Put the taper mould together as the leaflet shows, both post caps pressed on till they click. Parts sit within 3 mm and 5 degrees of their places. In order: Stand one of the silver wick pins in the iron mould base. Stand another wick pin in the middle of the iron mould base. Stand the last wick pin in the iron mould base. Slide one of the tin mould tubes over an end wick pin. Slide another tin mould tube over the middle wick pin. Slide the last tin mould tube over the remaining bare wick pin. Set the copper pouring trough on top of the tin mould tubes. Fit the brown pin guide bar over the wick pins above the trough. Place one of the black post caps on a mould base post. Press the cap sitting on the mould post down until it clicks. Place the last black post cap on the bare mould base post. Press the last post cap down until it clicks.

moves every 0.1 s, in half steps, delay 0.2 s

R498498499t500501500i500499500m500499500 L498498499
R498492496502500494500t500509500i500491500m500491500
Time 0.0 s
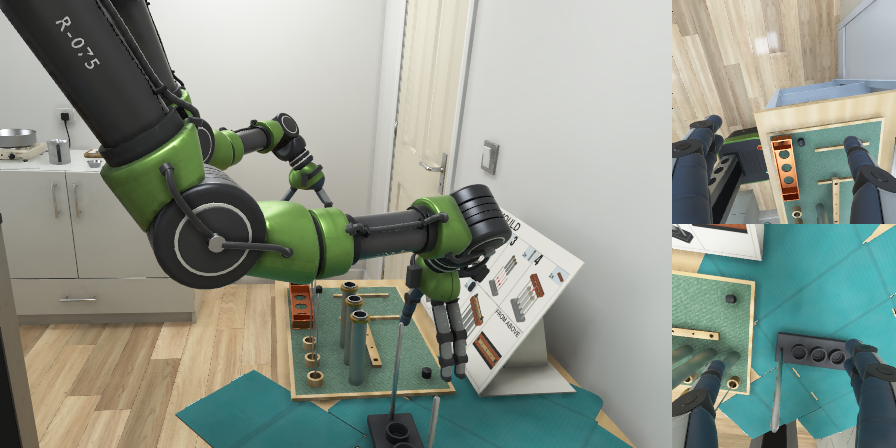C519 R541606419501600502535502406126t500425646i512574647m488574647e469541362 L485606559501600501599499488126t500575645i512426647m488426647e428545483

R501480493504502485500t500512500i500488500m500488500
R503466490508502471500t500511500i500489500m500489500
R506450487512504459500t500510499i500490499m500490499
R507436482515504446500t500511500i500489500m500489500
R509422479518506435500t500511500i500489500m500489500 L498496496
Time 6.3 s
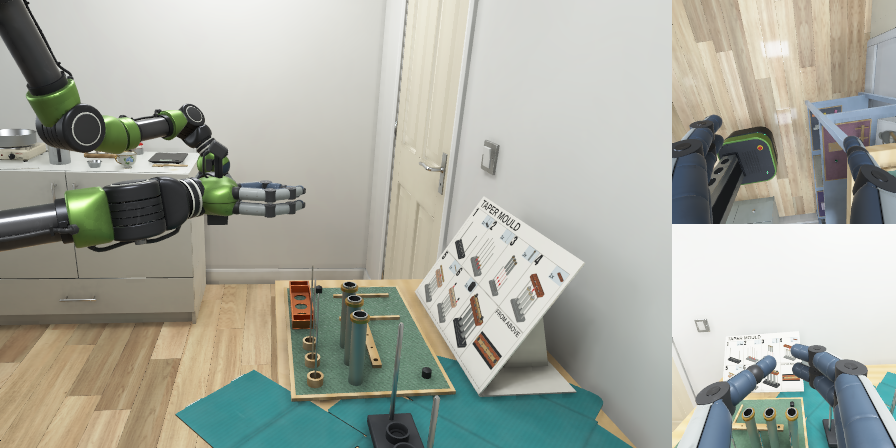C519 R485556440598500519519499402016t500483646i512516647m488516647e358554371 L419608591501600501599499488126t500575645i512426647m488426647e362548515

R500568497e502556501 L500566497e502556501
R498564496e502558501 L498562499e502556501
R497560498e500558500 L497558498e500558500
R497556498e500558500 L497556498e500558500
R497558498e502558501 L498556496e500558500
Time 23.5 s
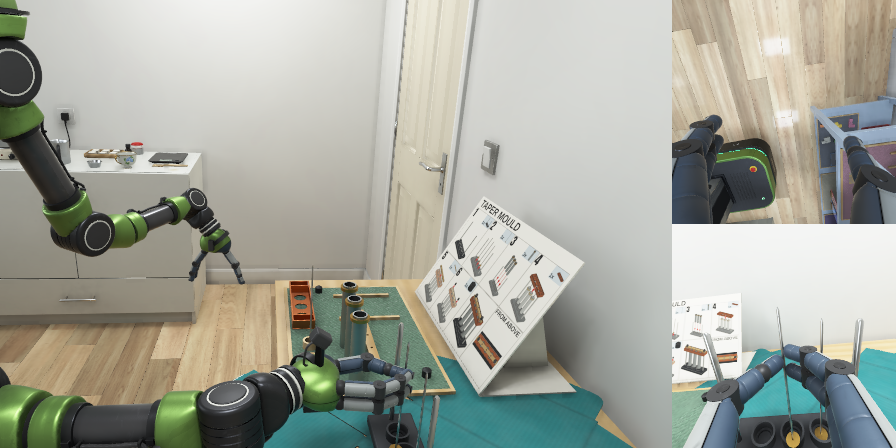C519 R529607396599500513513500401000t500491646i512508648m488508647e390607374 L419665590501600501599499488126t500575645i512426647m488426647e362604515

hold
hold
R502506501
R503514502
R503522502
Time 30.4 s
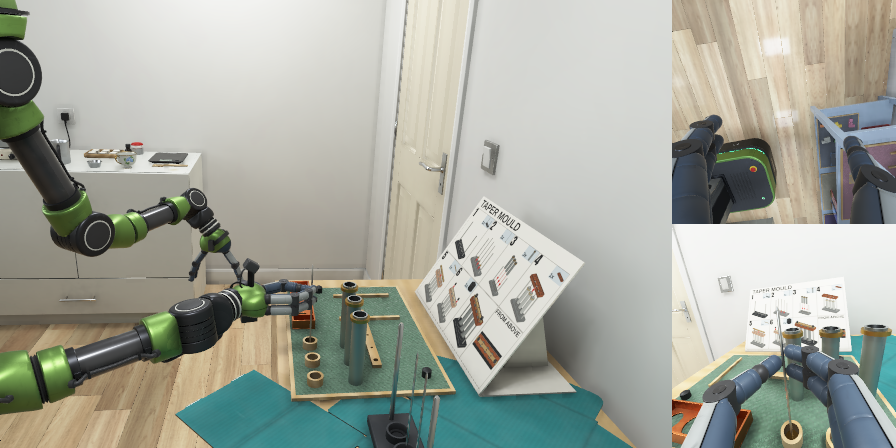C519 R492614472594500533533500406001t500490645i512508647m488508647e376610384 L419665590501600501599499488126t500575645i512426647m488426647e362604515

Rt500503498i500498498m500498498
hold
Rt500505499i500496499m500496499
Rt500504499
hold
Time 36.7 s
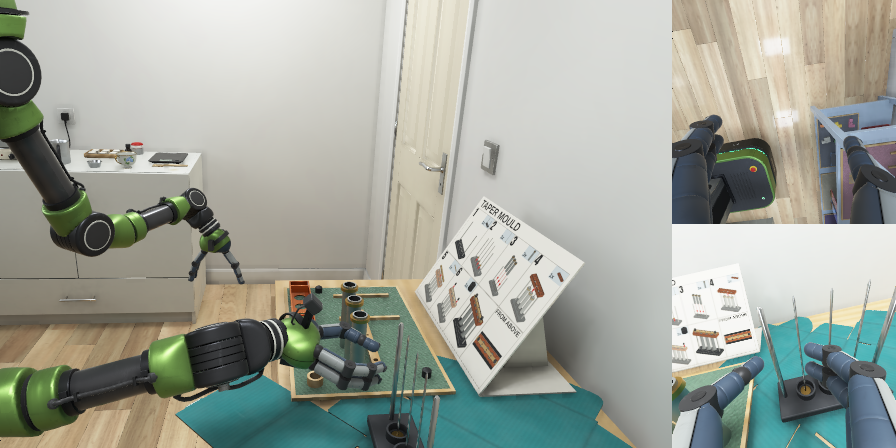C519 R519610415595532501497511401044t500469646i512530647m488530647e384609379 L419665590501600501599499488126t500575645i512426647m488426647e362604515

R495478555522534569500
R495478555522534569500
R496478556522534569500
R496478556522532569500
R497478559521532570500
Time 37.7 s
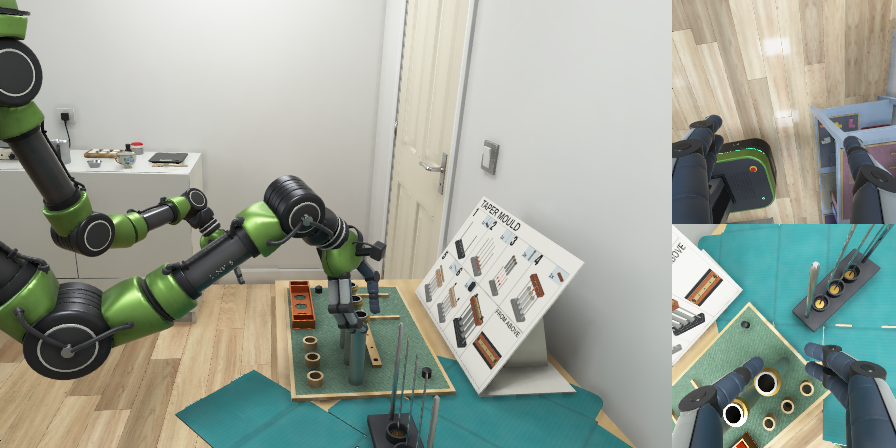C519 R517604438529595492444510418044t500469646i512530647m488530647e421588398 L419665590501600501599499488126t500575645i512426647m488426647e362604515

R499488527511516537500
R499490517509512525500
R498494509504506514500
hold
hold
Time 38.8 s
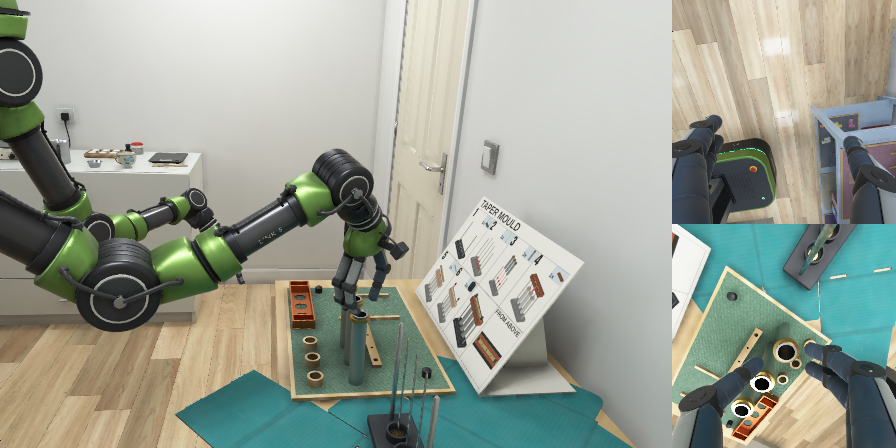C519 R517603446500600499432500426044t500469646i512530647m488530647e430579402 L419665590501600501599499488126t500575645i512426647m488426647e362604515

R497556498
R497548498
R498530499
R498516499
hold
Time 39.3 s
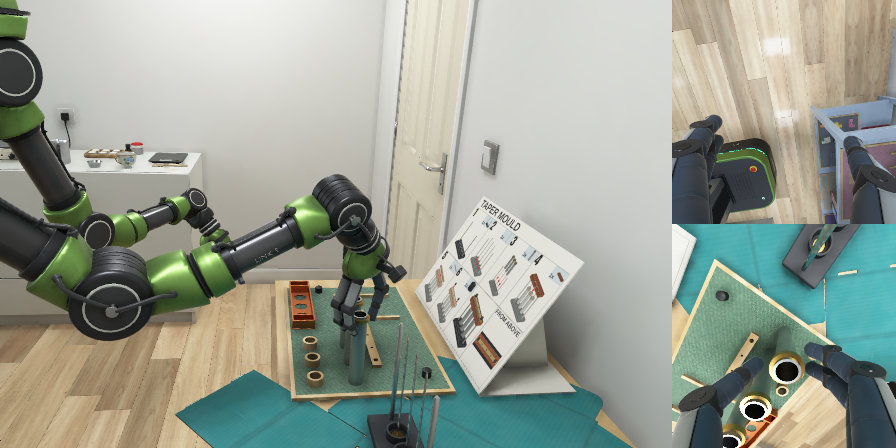C519 R516614445500600499432499426044t500469646i512530647m488530647e427582401 L419665590501600501599499488126t500575645i512426647m488426647e362604515

Rt500504500i500495500m500495500
Rt500512500i500487500m500487500
Rt500512500
Rt500504499i500496499m500496499
Rt500513495i500489496m500489496
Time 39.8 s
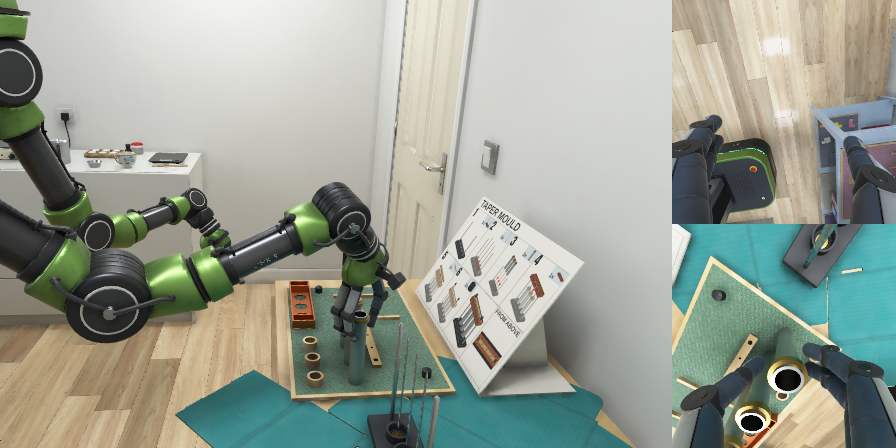C519 R517615446500600499432500426026t500478646i512521647m488521647e427582401 L419665590501600501599499488126t500575645i512426647m488426647e362604515

Rt500515494i500488496m500488496
Rt500519493i500485495m500485495
Rt500520492i500483494m500483494
Rt500519492
Rt500517493i500484494m500484494
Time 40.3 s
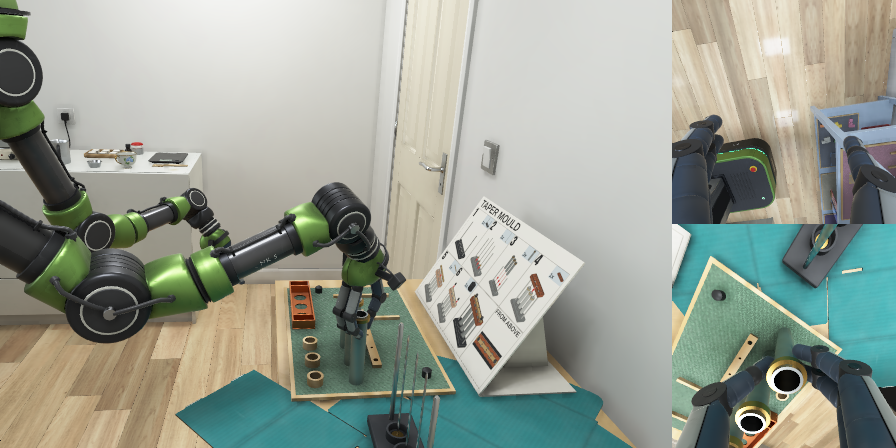C519 R516615446500600499432500426017t500484644i512517646m488518646e427582401 L419665590501600501599499488126t500575645i512426647m488426647e362604515

Rt500516494i500485495m500485495
Rt500515494i500486495m500486495
Ri500487495
Rt500514495i500488496m500487496
Rm500488496
R498494496t500513495
R497480498i500489496m500489496
R498460496t500512495
R501432493t500512496i500490497
R503410487t500511496m500490497
R510390472
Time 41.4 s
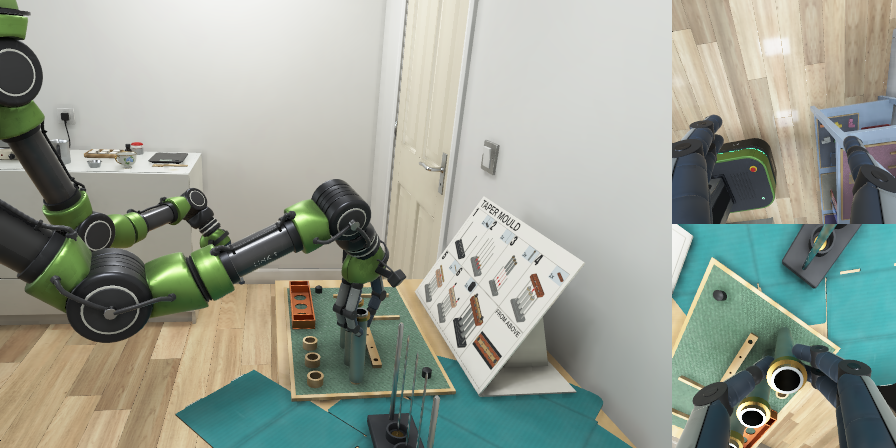C519 R516612445500600499432500426017t500483644i512517646m488517646e428581401 L419665590501600501599499488126t500575645i512426647m488426647e362604515

R515378456
R520370442499500502500
R524368435t500510497i500491497
R526368432
R527370427499500502500m500491497
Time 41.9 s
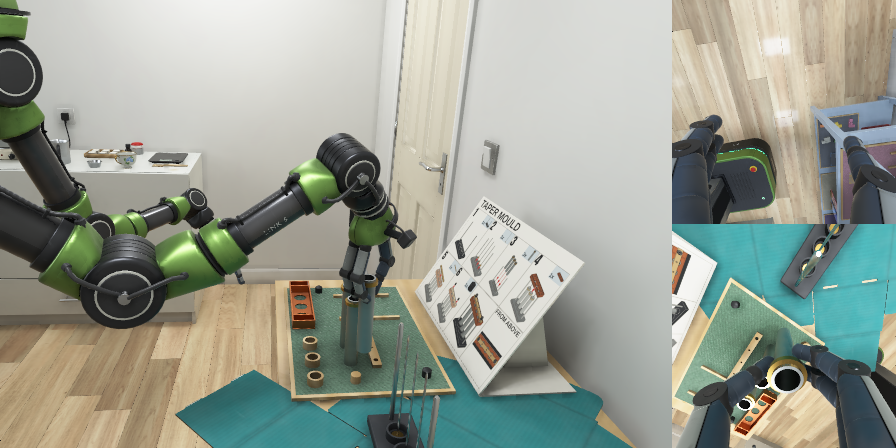C519 R519590439500600499432500426017t500483644i512517646m488517646e436573400 L419665590501600501599499488126t500575645i512426647m488426647e362604515

R532380418
R536396403499500502500t500509497i500492497m500492497
R544422387499500504500
R546454381t500508497
R537512402i500493497m500493497
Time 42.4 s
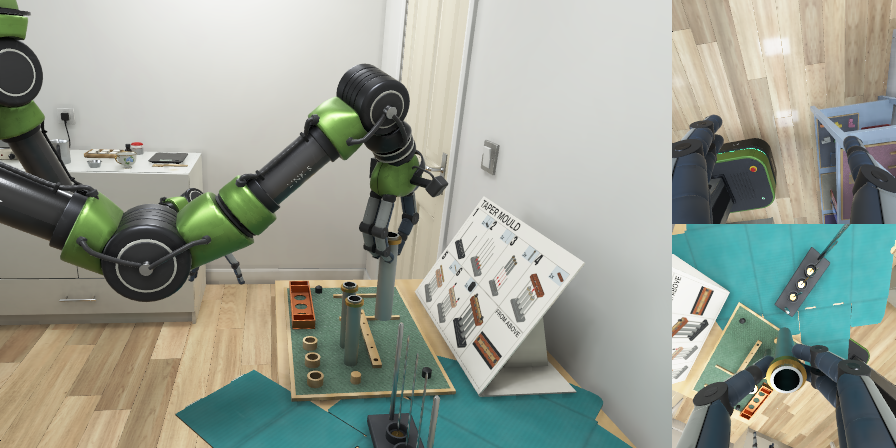C519 R526567423499600499432499426018t500483645i512517646m488517646e446560393 L419665590501600501599499488126t500575645i512426647m488426647e362604515

R524570435
R510614465
R502636484t500510496i500492497m500492497
R498642493t500511496i500491497m500491497
R497642498m500490497
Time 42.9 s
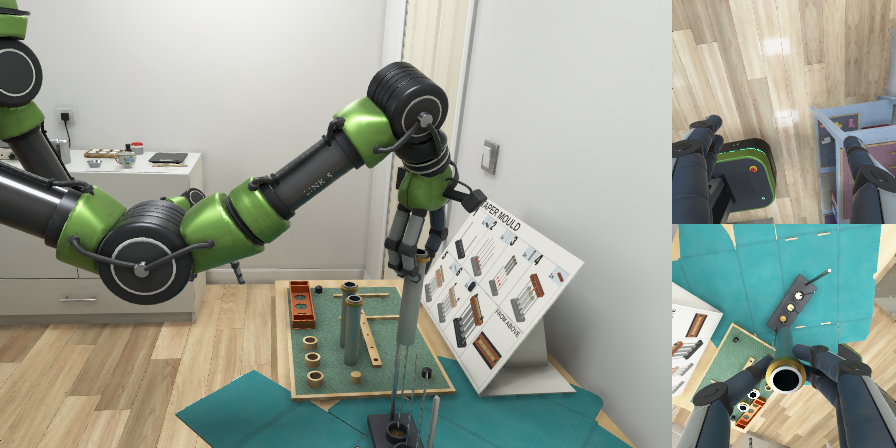C519 R532575408497600499432497426018t500482645i512517646m488517646e446563386 L419665590501600501599499488126t500575645i512426647m488426647e362604515

R497630498t500512496i500490497
R497614498
R497588498
R497566498t500511496
R497540498
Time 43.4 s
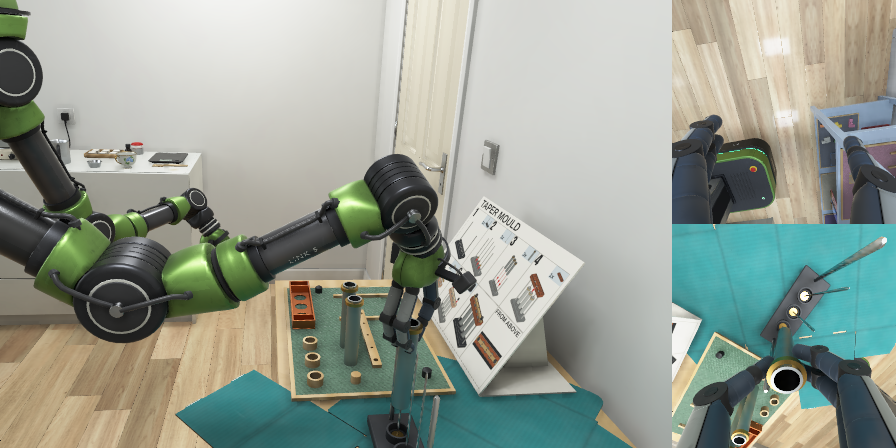C519 R532603408497600498432497426017t500483644i512517646m488518646e439573385 L419665590501600501599499488126t500575645i512426647m488426647e362604515

Rt500510497i500491497m500491497
Rt500509497
hold
R498498499i500492497
hold
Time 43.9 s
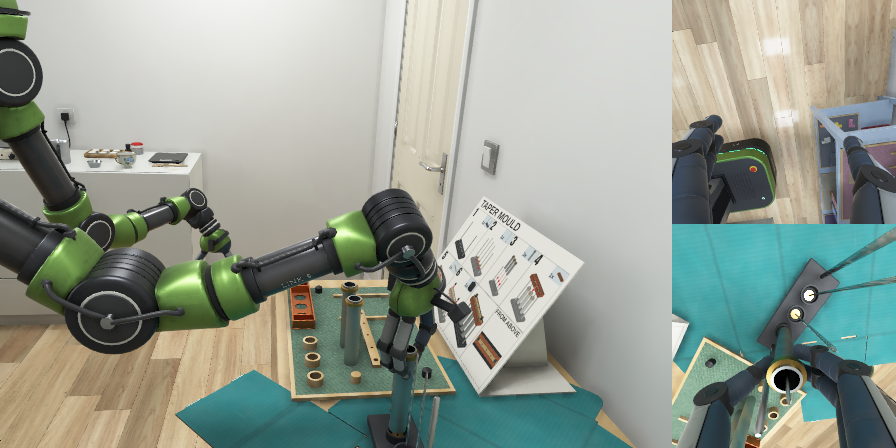C519 R531608408498600498432497426018t500483645i512517646m488517646e438575384 L419665590501600501599499488126t500575645i512426647m488426647e362604515

R498498499t500509497
R496500499501500496500
R496504499502500494500i500492498
R496508499m500492498
R497510498
R497512498
R497514498
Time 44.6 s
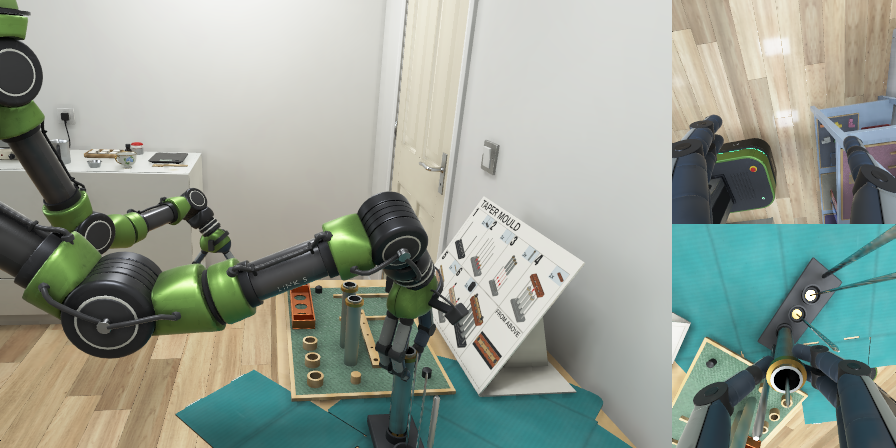C519 R531609408500600499432499426018t500483645i512517646m488518646e437576384 L419665590501600501599499488126t500575645i512426647m488426647e362604515

R498514499t500507497i500493497m500493497
R498512499t500507498
R498508499t500506498i500494498
Rt500508497i500494498
Rt500509497i500493498m500493498
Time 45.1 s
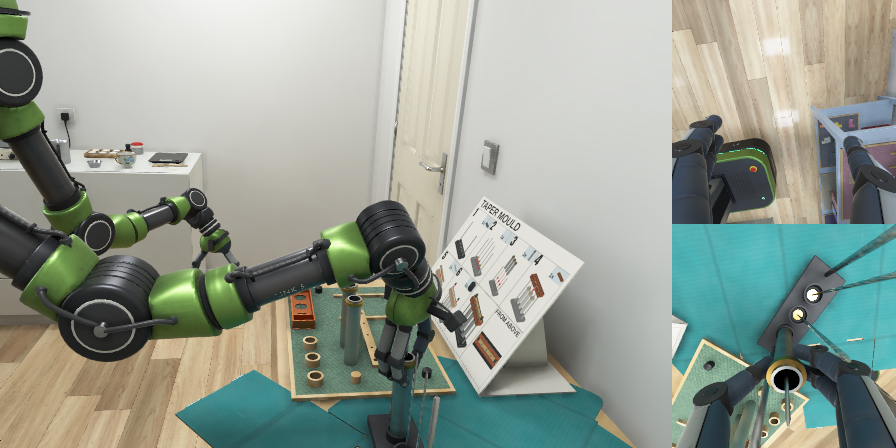C519 R531612408500600499432500426018t500482645i512517646m488517646e436577384 L419665590501600501599499488126t500575645i512426647m488426647e362604515

Rm500492498
Rt500510496i500492497m500492497
hold
Rt500507497i500494498m500494498
R500500497t500502500i500498500m500498500
Rt500499500i500501500m500501500
Rt500498500i500502500m500502500
Rt500497500i500503500m500503500
R497500498t500496500i500504500m500504500
Rt500489500i500511500m500510500
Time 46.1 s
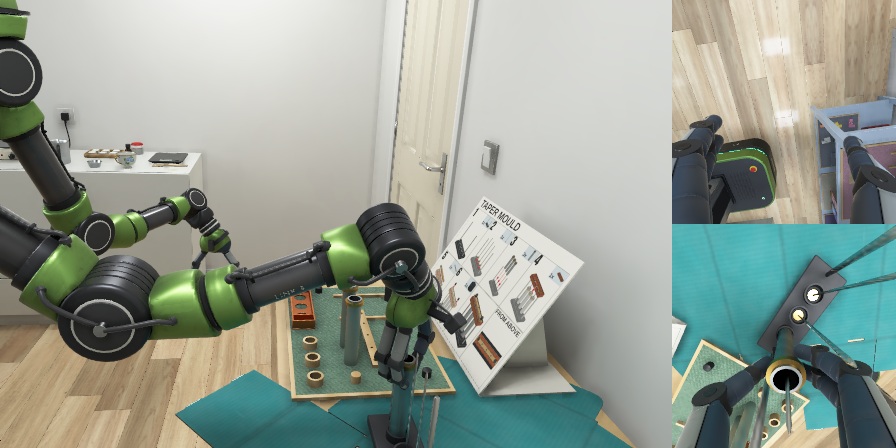C519 R531612408500600499432500426021t500481645i512519646m488519646e436577384 L419665590501600501599499488126t500575645i512426647m488426647e362604515

hold
Rt500493500m500507500
Ri500503500
R498496499t500499501
R498480499
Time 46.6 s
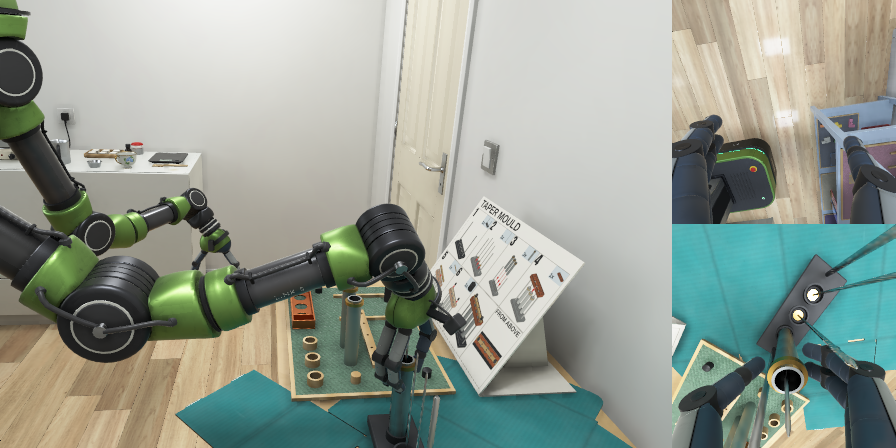C519 R531612408500600499432500426043t500470645i512530646m488529646e436577384 L419665590501600501599499488126t500575645i512426647m488426647e362604515

R498462499
R498436499
R498414499
R496392502
R493384512
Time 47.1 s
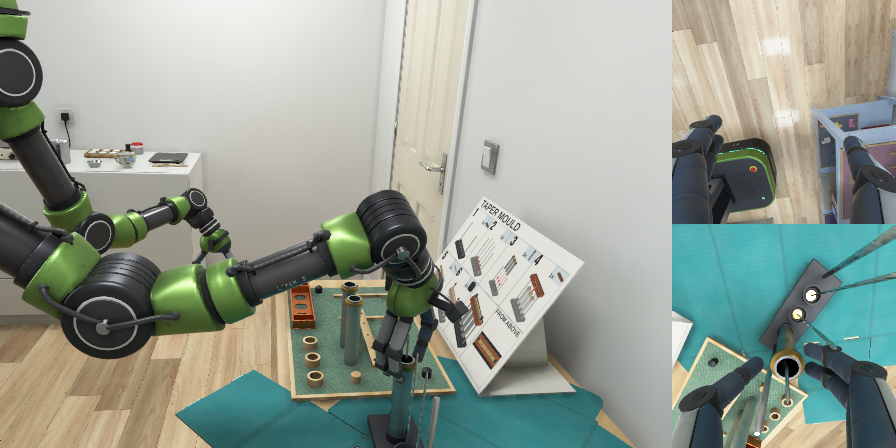C519 R531605408500600499432500426043t500469646i512530646m488530646e437575384 L419665590501600501599499488126t500575645i512426647m488426647e362604515

R481416546
R468460582
R457502612
R454522625
R454532629
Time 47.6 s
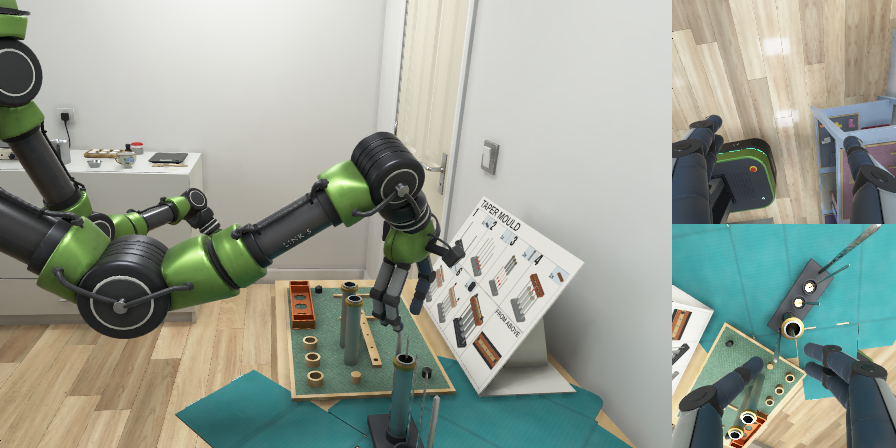C519 R527591421500600499432500426043t500469646i512530646m488530646e439572390 L419665590501600501599499488126t500575645i512426647m488426647e362604515

R454534629
R453534626
R454534622
R458532610
R464528597
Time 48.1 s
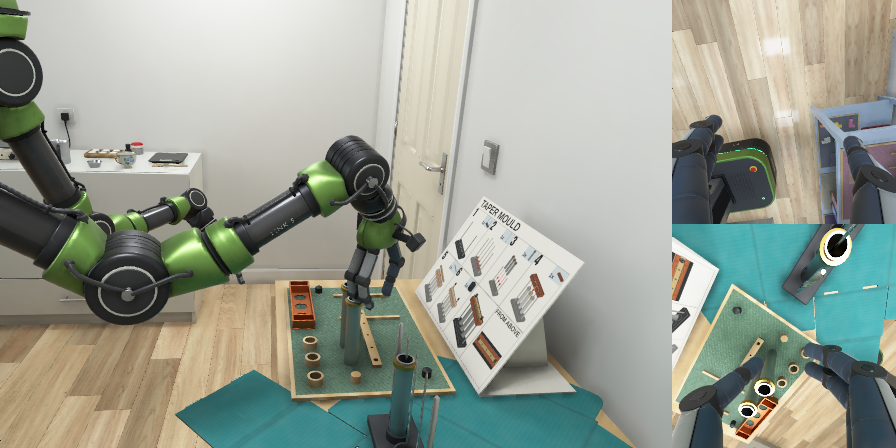C519 R520598444500600499432499426043t500469646i512530646m488530646e433575402 L419665590501600501599499488126t500575645i512426647m488426647e362604515

R470522576
R476516555
R485508534
hold
hold
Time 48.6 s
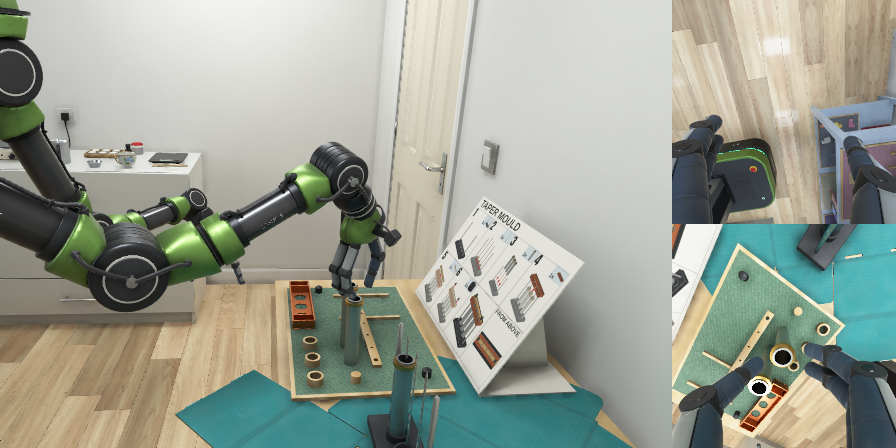C519 R515602460500600499432499426043t500469646i512530646m488530646e430575409 L419665590501600501599499488126t500575645i512426647m488426647e362604515

hold
hold
R500516497
R500534497
R500552497
R500558497
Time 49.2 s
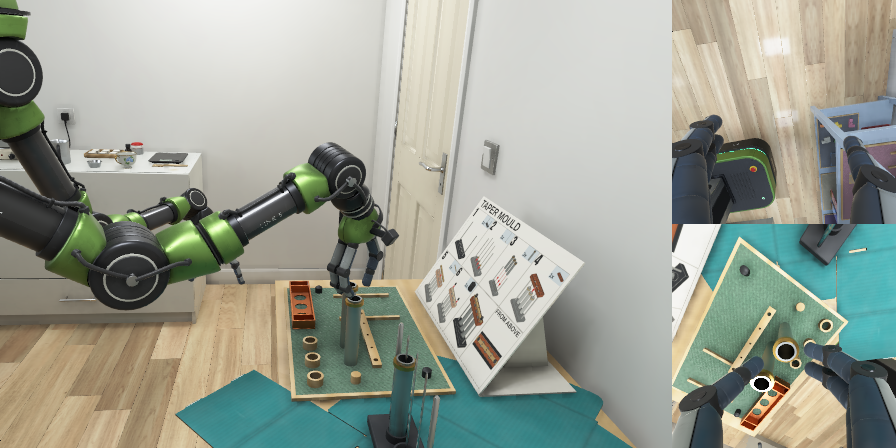C519 R514604461500600499432499426043t500469646i512530646m488530646e430575409 L419665590501600501599499488126t500575645i512426647m488426647e362604515

R500556497501498498500
R498548496
R498532496
hold
hold
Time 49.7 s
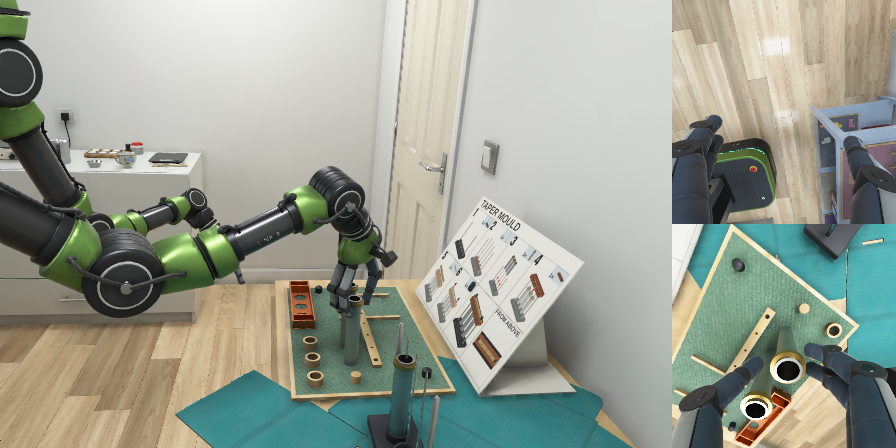C519 R515615461501600499433500426043t500469646i512530646m488530646e428578408 L419665590501600501599499488126t500575645i512426647m488426647e362604515

Rt500505500i500496500m500496500
Rt500513500i500488500m500488500
hold
Rt500503499i500498500m500498500
Rt500512496i500491498m500491498
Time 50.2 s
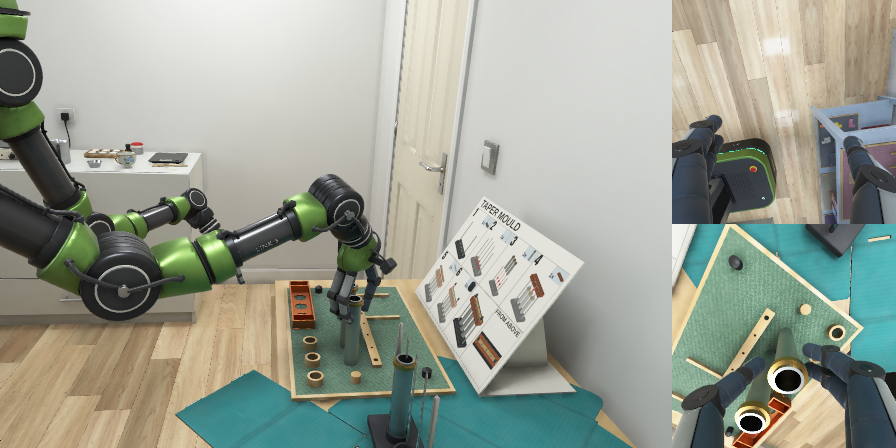C519 R515616460501600499433500426030t500476646i512524647m488524647e427578408 L419665590501600501599499488126t500575645i512426647m488426647e362604515

Rt500517493i500487496m500487496
Rt500521491i500483494m500483494
Rt500519491i500484494m500483494
Rt500517493i500485495m500485495
Rt500515494i500486495
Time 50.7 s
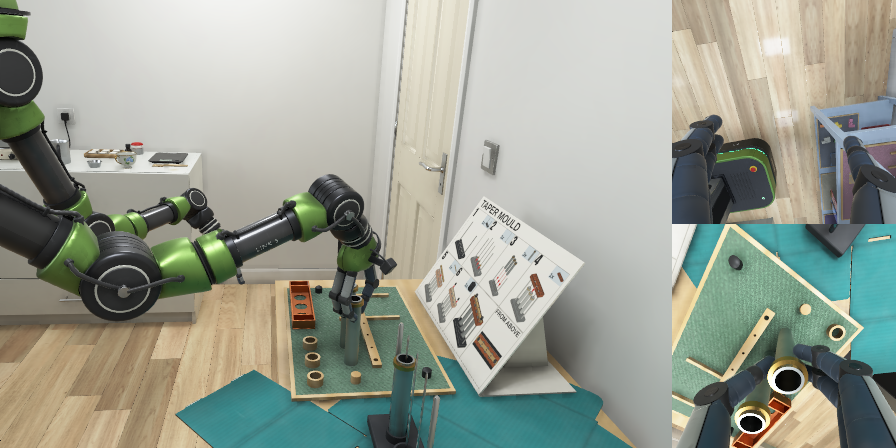C519 R515616460501600499433500426017t500484644i512518646m488518646e427578408 L419665590501600501599499488126t500575645i512426647m488426647e362604515

Ri500487495m500486495
Rt500514495i500488496m500487496
hold
Rt500513495m500488496
Ri500489496
R497494498t500512496i500490497m500489497
R497480498t500511496
R498460496i500491497m500490496
R501436493500502500500m500490496
R504414482t500510496
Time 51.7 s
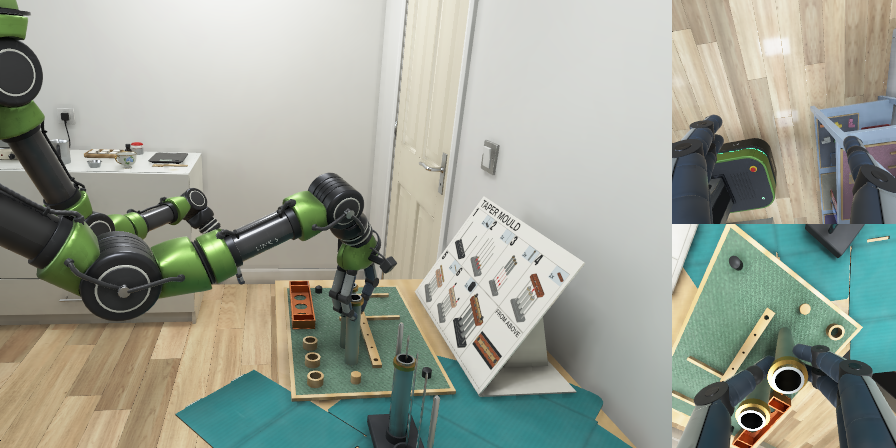C519 R515613460501600499433500426017t500484644i512518646m488518647e428578408 L419665590501600501599499488126t500575645i512426647m488426647e362604515

R511398460500504500500i500492497m500491497
R516392438499504502500
R521388419499506502500
R524388409499506502500i500491497
R523388406499508502500
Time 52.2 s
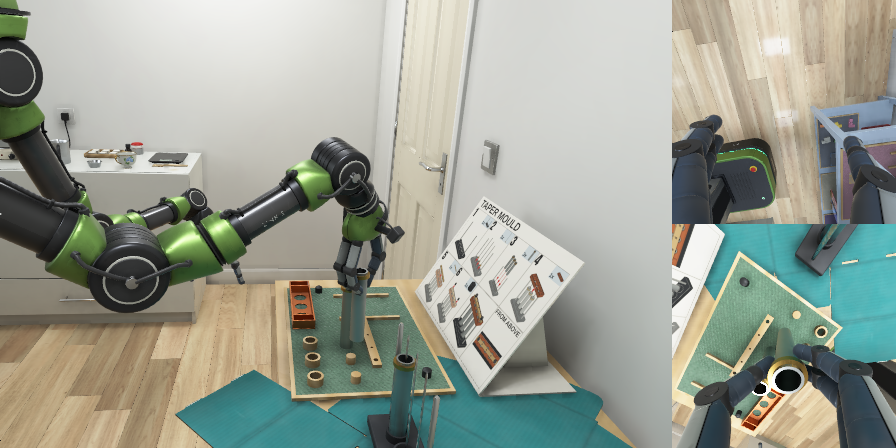C519 R517595453501600499431500427017t500484644i512518646m488518646e432573406 L419665590501600501599499488126t500575645i512426647m488426647e362604515

R525390405500508503500
R528394400500508503500
R531402394499508502500
R532414385499510502500
R533428378499510502500
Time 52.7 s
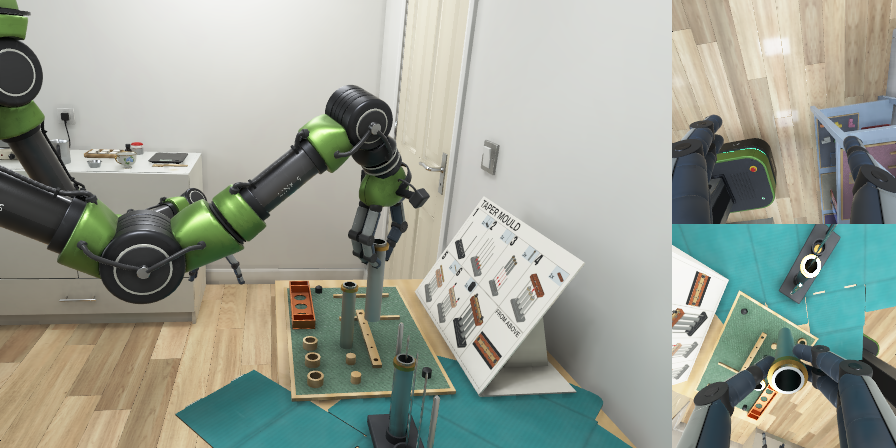C519 R522574434499600499427499431017t500484644i512518646m488518646e441565400 L419665590501600501599499488126t500575645i512426647m488426647e362604515

R535444369499510502500
R536458365499510502500
R537474363499512502500
R536494371499510502500
R527540402499508502500
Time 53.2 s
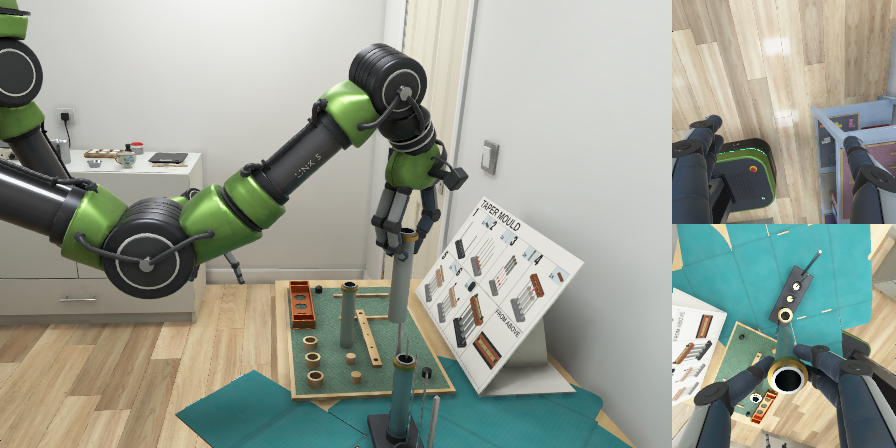C519 R530563407498600498422498437017t500484644i512518646m488518646e448558388 L419665590501600501599499488126t500575645i512426647m488426647e362604515

R516584438
R505620471
R500636487
R497640495
R495638496
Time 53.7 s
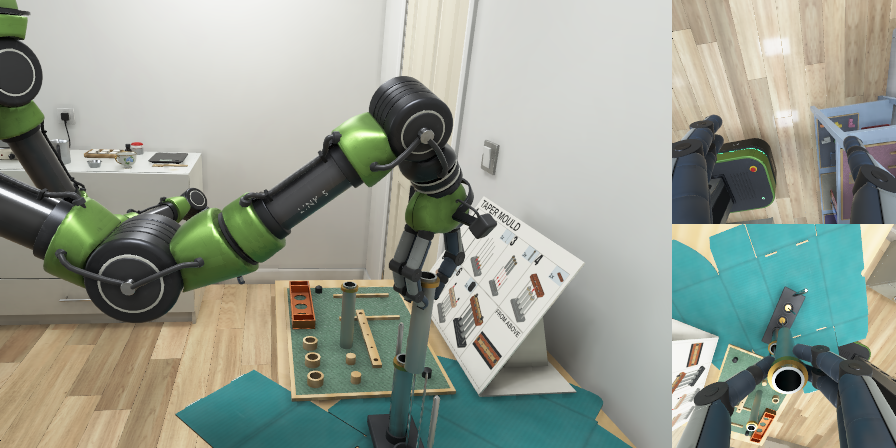C519 R533582397497600498421497439017t500484644i512518646m488518646e445564381 L419665590501600501599499488126t500575645i512426647m488426647e362604515

R497626498
R497608498
R497584498
R497564498
R498538499
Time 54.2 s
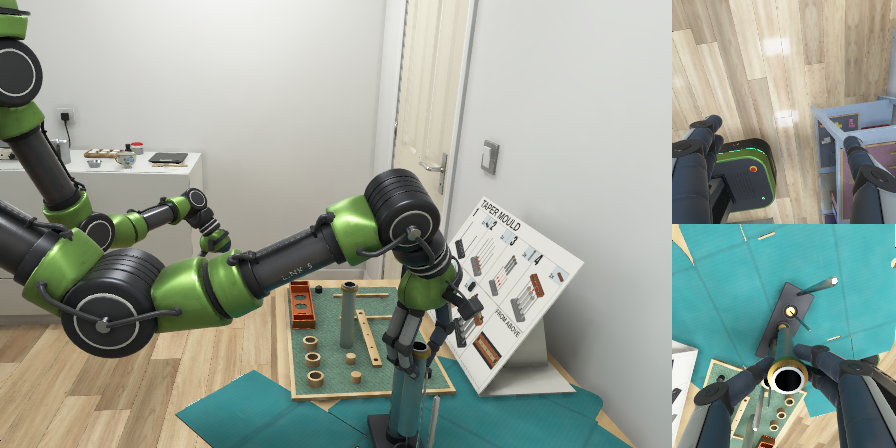C519 R533603397497600498421496439017t500484644i512518646m488518646e439574380 L419665590501600501599499488126t500575645i512426647m488426647e362604515

R498520499
hold
hold
hold
hold
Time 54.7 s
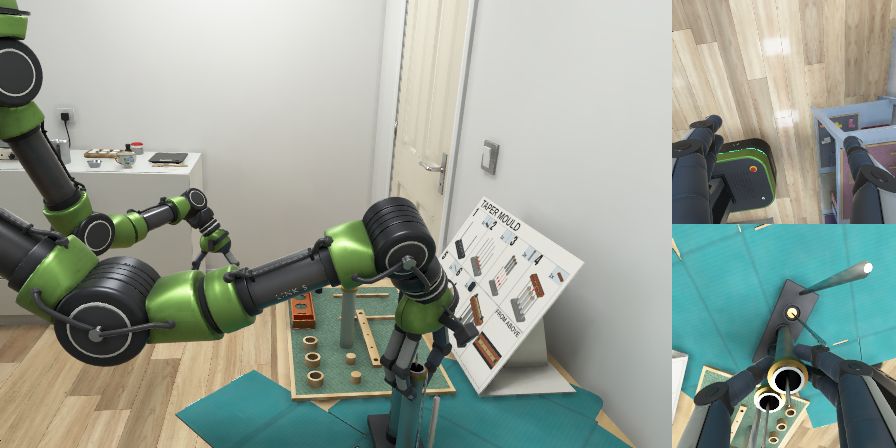C519 R533608397497600498421497439017t500484644i512518646m488518646e437576380 L419665590501600501599499488126t500575645i512426647m488426647e362604515

R496500499501500498500
R497502500502500497500
R497506500
R497510500502500497500
R498514499
R498514499
R498514499
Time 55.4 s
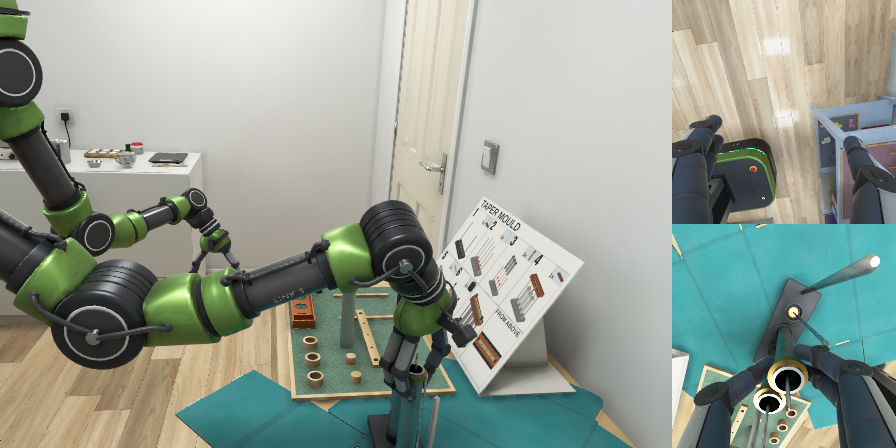C519 R533610397499600499421499439017t500484644i512518646m488518646e436577380 L419665590501600501599499488126t500575645i512426647m488426647e362604515

R497514498
R497510498
R497506498
hold
hold
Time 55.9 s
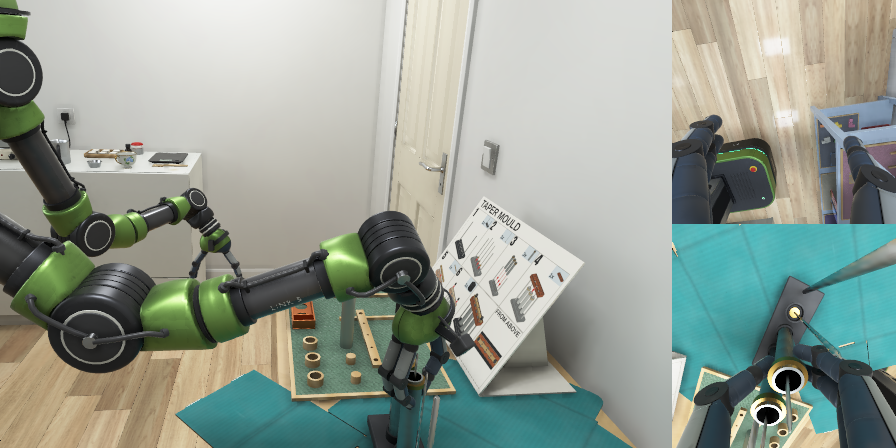C519 R533612397499600499421499439017t500484644i512518646m488518646e436578380 L419665590501600501599499488126t500575645i512426647m488426647e362604515

Rt500505499i500496499m500495499
Rt500500501i500499500m500499500
Rt500498500i500502500m500502500
R498502499t500498500i500503500m500503500
Rt500497499i500504500m500504500
Rt500491500i500508500m500508500
Rt500489500i500509500m500509500
